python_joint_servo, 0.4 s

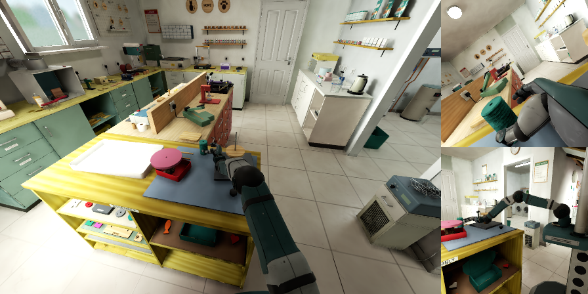R joints -15 66 64 -30 82, 874 251 919, 59 77 -22, 79 -61 0, 71, tips 15 4 124, 21 90 126, 4 90 125. Torso joints 569. Base. Head 0 36. Camera 28 172 1537, 81 0 -59, -1 -100 0
arm.servo_j([-0.257, 1.159, 1.120, -0.529, 1.434])
arm.gripper.move(0.071)
arm.move_thumb(0.015, 0.004, 0.124)
arm.move_index(0.021, 0.090, 0.126)
arm.move_middle(0.004, 0.090, 0.125)
torso.move(0.569)
base.move(0.000, 0.000, 0.000)
head.move(-0.005, 0.626)

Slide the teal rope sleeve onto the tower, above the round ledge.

arm.servo_j([-0.285, 1.269, 0.891, -0.410, 1.434])
arm.gripper.move(0.058)
arm.move_thumb(0.015, 0.010, 0.124)
arm.move_index(0.021, 0.083, 0.125)
arm.move_middle(0.004, 0.082, 0.125)
